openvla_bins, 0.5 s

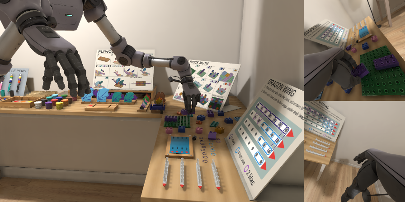R -197 -31 561, 1 97 24, 88 11 -46, 96, tips 15 -12 123, 26 105 124, 5 106 125, -16 106 122, -40 102 103. L 187 44 1266, 2 98 20, -23 -19 95, 25, tips 15 -26 124, 22 -67 125, 5 -66 125, -12 -43 56, -28 -40 51. Base. Camera 414, -1 -97 -25

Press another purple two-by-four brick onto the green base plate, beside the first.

128 128 128 128 128 128 255 128 128 128 128 128 128 128 128 128 128 128 128 128 128 128 112 142 110 129 191 143 27 128 128 128 128 128 128 128 128 128 128 128 128 128 128 128 128 128 128
